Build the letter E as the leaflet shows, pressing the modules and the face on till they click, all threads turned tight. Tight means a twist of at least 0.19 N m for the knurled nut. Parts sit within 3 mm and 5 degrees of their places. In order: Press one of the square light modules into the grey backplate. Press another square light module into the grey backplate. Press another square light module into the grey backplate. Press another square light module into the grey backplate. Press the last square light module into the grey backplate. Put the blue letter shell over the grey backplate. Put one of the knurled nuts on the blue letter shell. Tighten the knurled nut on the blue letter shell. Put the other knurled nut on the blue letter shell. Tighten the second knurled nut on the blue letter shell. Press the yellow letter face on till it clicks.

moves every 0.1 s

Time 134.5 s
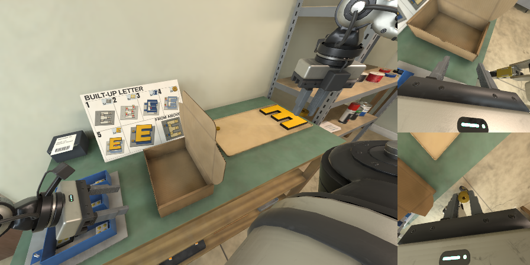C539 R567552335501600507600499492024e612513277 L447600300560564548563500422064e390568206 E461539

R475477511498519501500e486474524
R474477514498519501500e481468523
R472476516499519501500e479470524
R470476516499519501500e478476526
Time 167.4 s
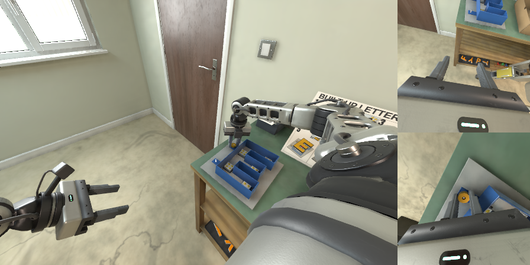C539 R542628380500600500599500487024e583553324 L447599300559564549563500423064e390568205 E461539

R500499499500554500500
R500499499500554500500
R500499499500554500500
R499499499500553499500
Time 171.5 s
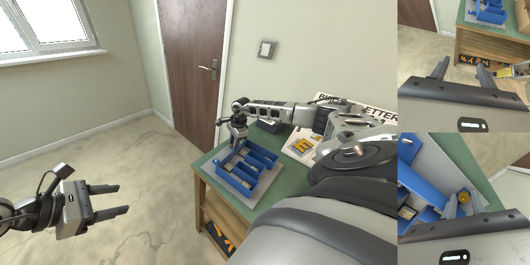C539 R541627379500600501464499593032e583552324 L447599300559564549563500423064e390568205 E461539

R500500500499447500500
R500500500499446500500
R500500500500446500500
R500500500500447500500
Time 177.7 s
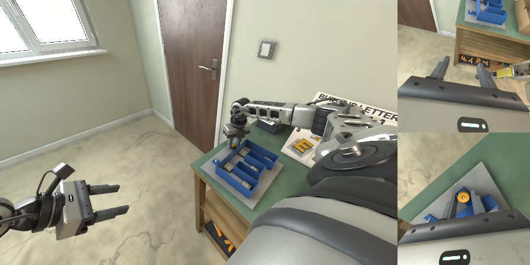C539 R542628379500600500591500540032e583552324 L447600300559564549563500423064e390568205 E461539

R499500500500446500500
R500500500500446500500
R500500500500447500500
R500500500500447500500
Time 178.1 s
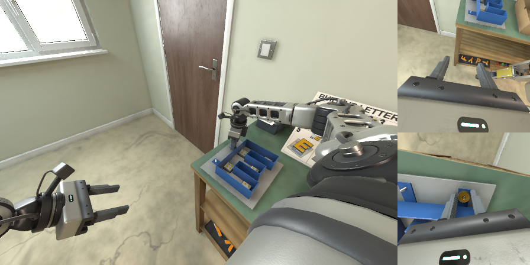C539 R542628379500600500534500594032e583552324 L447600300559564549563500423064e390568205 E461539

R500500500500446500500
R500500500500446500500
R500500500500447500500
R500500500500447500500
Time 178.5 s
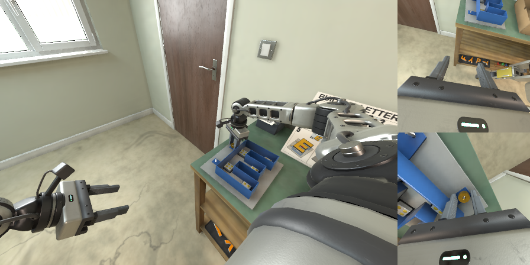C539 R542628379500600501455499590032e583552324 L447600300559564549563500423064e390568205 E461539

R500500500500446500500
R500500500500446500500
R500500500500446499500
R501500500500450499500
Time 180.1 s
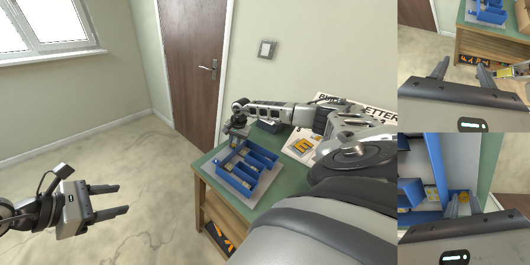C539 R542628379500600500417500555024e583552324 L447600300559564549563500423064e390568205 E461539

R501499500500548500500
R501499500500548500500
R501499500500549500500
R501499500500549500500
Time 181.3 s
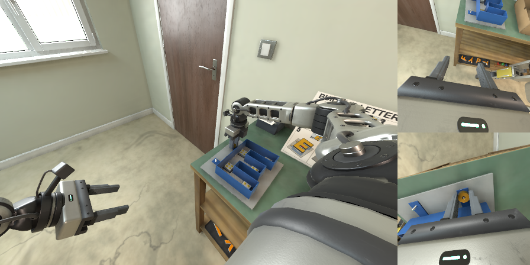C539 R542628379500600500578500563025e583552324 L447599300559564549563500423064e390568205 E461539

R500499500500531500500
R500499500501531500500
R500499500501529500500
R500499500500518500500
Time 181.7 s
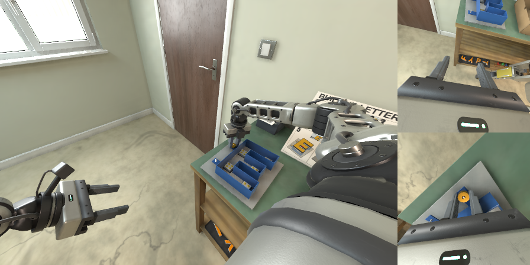C539 R542628379500600501597500523025e583552324 L447599300559564549563500423064e390568205 E461539

hold
hold
R500499500500501500510
R500499500500501500508
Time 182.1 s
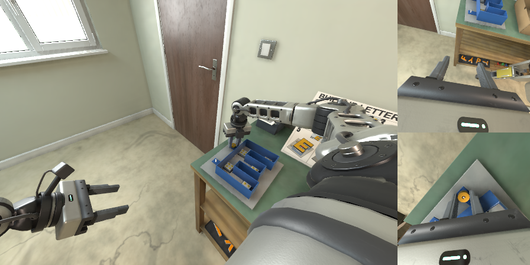C539 R542628379500600500598500518027e583552324 L447599300559564549564500423064e390568205 E461539

R500500500
hold
hold
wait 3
R500494500
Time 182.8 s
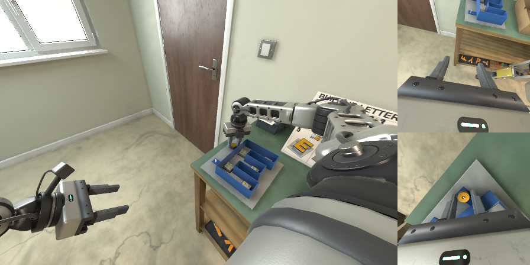C539 R542628379500600500599500517033e583552324 L447599300559564549563500423064e390568205 E461539

R500485500501500500500
R500472499504499501500
R500460497508498501500
R501452496512497502500
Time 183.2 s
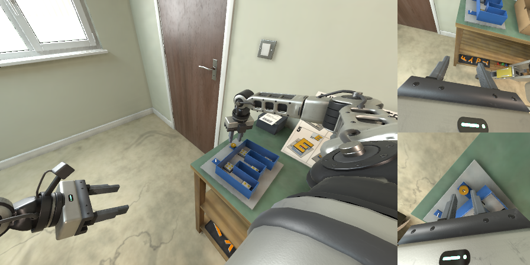C539 R542616379499600507598500518033e588545322 L447599300559564549563500423064e390568205 E461539

R500449494514496503503
R500448493515495504500
R500447494516495504500
R500446494516495505500
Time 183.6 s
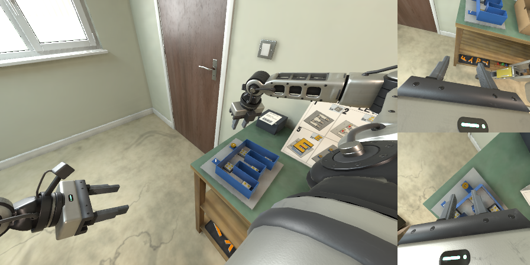C539 R542593376493595530597499525036e599528312 L447599300559564549563500423064e390568205 E461539

R500447494516495505504
R501447494516495505500
R501446494516494505500e514476465
R500445494516494506500
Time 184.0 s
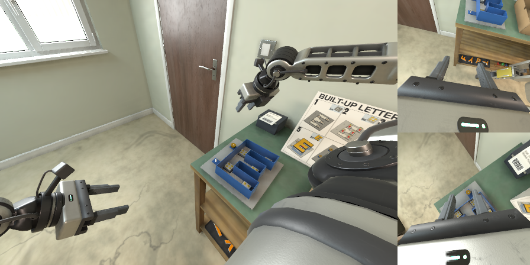C539 R542572374484586549595500531040e605514298 L447599300559564549563500423064e390568205 E461539

R500446494515495506503
R500449494515496506500
R500455495513496506500
R500467497510496504500
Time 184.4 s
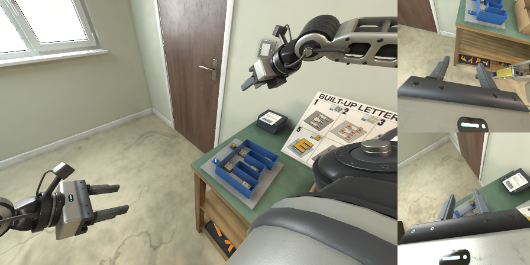C539 R542549371473571566593500538043e609510284 L447599300559564549563500423064e390568205 E461539

R500480498506498503500
R500491499
R500497500
hold
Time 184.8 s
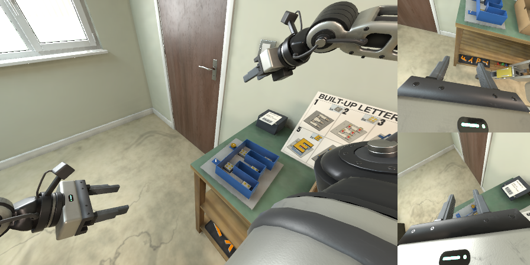C539 R542542370469565570591500540043e610510281 L447599300559564549563500423064e390568205 E461539

hold
hold
B500500494
B500500483
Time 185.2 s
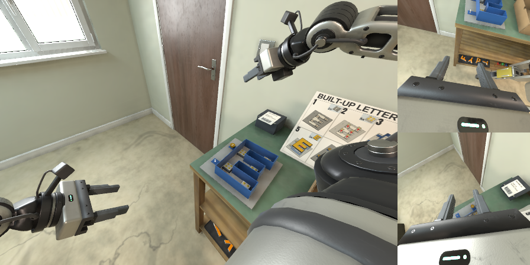C539 R542542370469565570592500540043e610510281 L447599300559564549563500423064e390568205 E461539

B500500471
R501500500 B500500460
R501500500 L501500500 B500500450
R501500500 B500500441
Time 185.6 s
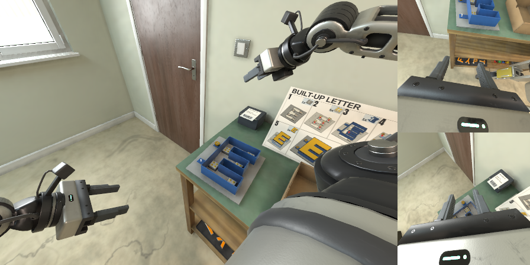C539 R543542370469565570592500540043e609510283 L447599300559564549563500423064e390568203 E461539

R501500500 L501500501 B500500434
R501500500 B500500429
R501500500 B500500426
B500500424
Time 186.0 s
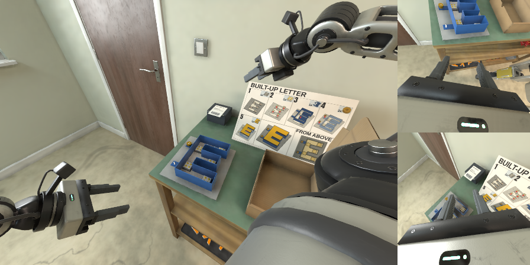C539 R543542370469565570591500540043e608510283 L448599300559564549563500423064e390568202 E461539

B500500423
B500500425
B500500430
B500500436
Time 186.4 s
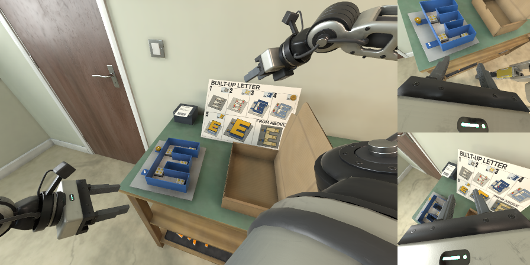C539 R543542370469564570591500540043e609510283 L447599300559564549563500423064e390568203 E461539

B500500444
B500500452
R499500500 B500500462
L499500499 B500500474
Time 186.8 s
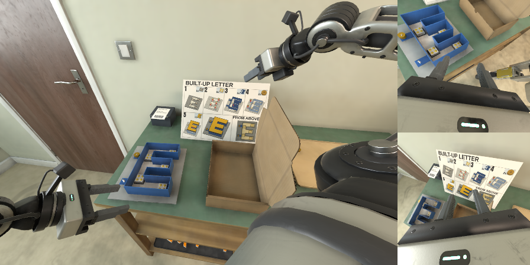C539 R543542370469564570591500540043e610510281 L447599300559564549563500423064e390568205 E461539

R499500500 B500500486
R498500500
hold
hold
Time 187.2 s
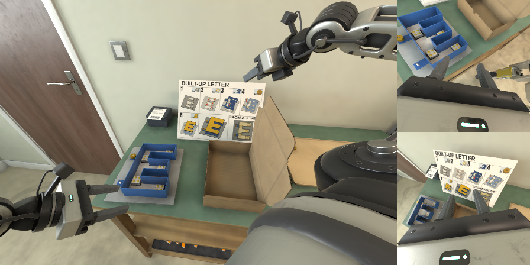C539 R542542370469565570592500540043e610510281 L447599300559564549563500423064e390568205 E461539

hold
hold
R505502503499501499500
R512504507497501499500
R523506514494502498500
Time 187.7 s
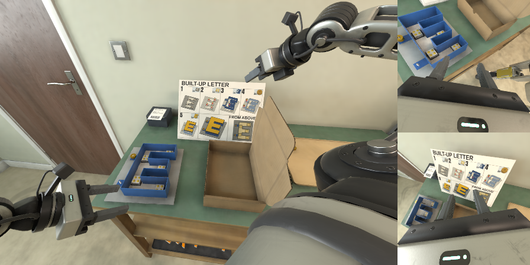C539 R545543372470566569592500540043e610510281 L447599300559564549564500423064e390568205 E461539

R533509520491503497500
R539513523489504496500
R542516524489504495500
R544519522488505495500
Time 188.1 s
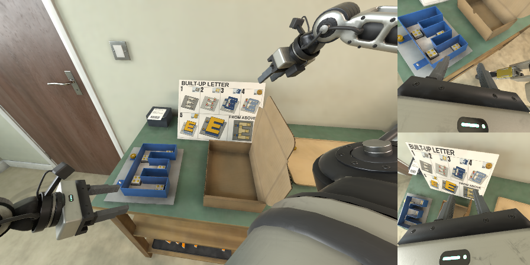C539 R561548381478577559594501535043e609511286 L447599300559564549564500423064e390568205 E461539

R544522519488505495500
R543527516488505495500
R542531513487505496500
R540535508487505496500
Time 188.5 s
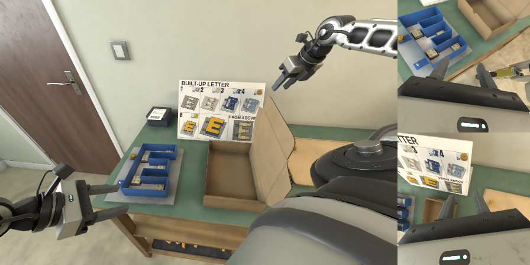C539 R580559388487589544596501528043e607513295 L447599300559564549564500423064e390568205 E461539

R537538503488505496500
R534540498489505497500
R531542495489504497500
R529544493489504497500
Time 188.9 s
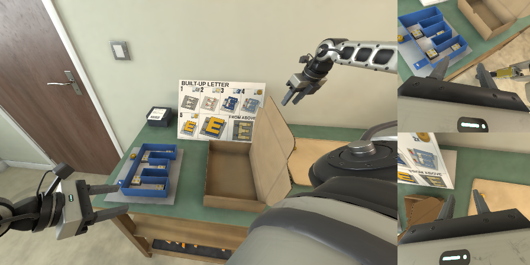C539 R595577388493596528598501521043e604517301 L447599300559564549564500423064e390568206 E461539

R527545491490504497500
R525545489490504497500
R524545488490504498500
R523546487491503498500
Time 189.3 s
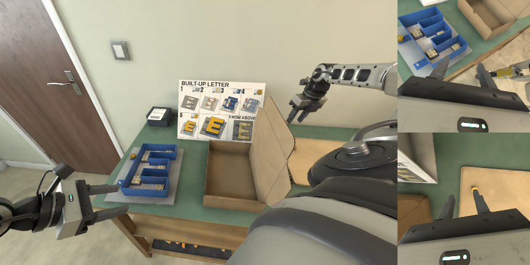C539 R606597384497599513599500515043e602523307 L447599300559564549564500423064e390568205 E461539

R521546486492503498500
R518541487492503499500
R515535490493503499500
R509526494
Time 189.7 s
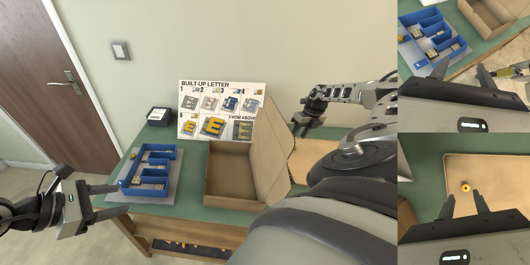C539 R613613379499600502599501512043e598532313 L447599300559564549564500423064e390568205 E461539

R504517497499500499500
R501508499
hold
hold
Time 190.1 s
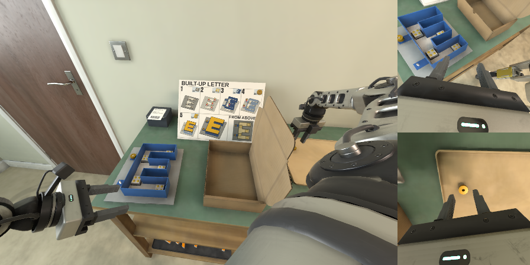C539 R615620377500600500599500511043e597535314 L447599300559564549564500423064e390568205 E461539

hold
hold
R500505500
R499511500
R499518500
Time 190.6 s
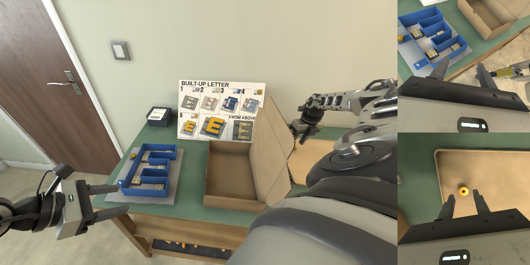C539 R615623377500600500599500511043e597536315 L447599300559564549563500423064e390568205 E461539

R500520501500499500500
R499517501
R499512500
hold
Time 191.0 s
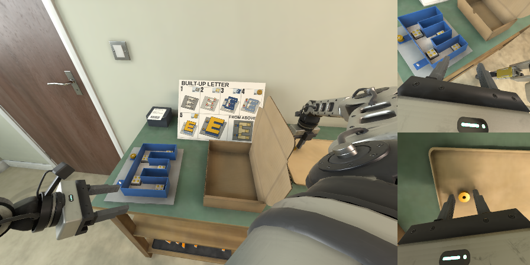C539 R615629378500600500599500512043e594541317 L447599300559564549563500423064e390568205 E461539

R500502500
hold
R500500500500500500460
R500500500500500500460
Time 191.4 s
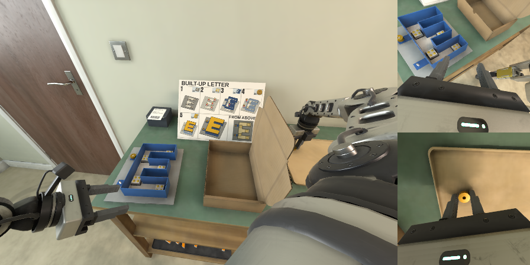C539 R615630378500600500599500512025e594541317 L447599300559564549563500423064e390568205 E461539

R501500500500500500472
hold
R500499500
hold
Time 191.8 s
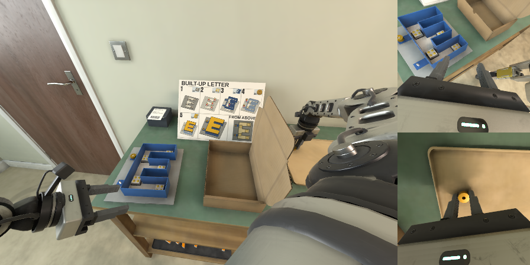C539 R615630378500600500599500512024e594541317 L447599300559564549563500423064e390568205 E461539

hold
R500500500
hold
R500497500 L500500497
R500490500 L501500493
R499478500 L501500484
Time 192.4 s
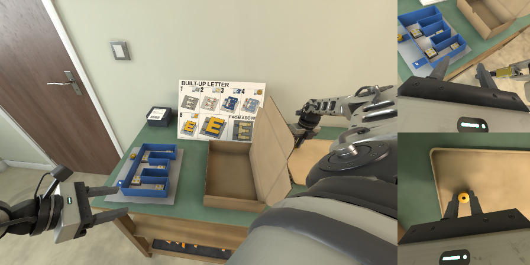C539 R615627378500600500599500512024e595540316 L448599298559564549563500423064e389568204 E461539

R499465501500501500500 L501500473
R496455505500500500500 L502499467
R490451510500498501500 L503499466
R485452515501497501500 L502500471
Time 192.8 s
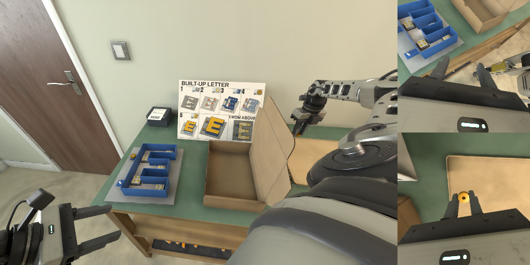C539 R613610380500600501599500513024e598532313 L448599286559564549564501423064e388566192 E461539

R482453519501496500500 L501501480499501500500
R481454521501496500500 L501500490
R480456522502495501500
R478457522502495501500
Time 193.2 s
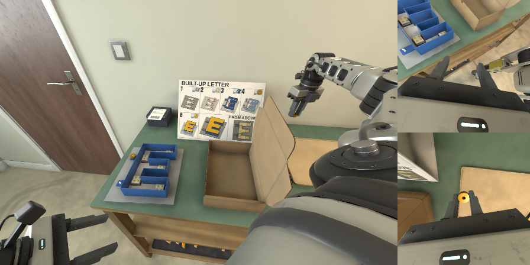C539 R605589389499600503598500519024e596533315 L449599280559565548563500422064e387564187 E461539

R477457522502495500500 L500500500
R473459523502495500500e471504526 Le500500500
R469462522501495500500
R463464521501495500500
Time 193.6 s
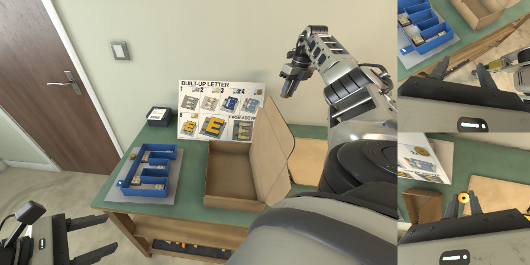C539 R593571398498600506596501526024e584534326 L449599280559565548563500422064e387564187 E461539

R459469520502495500500
R456474518502496500500
R453479516501497500500
R450484514501497500500
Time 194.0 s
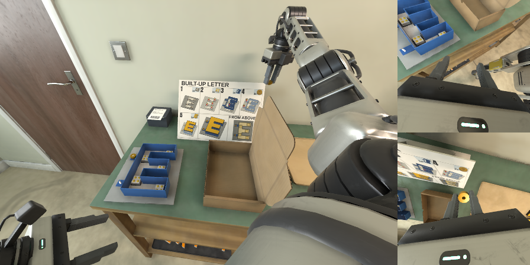C539 R572558407497600508595500532024e570528334 L449599280559565548563500422064e387564187 E461539

R448488512501497501500
R447493509501498501500
R446496508501498500500
R446499506501498500500
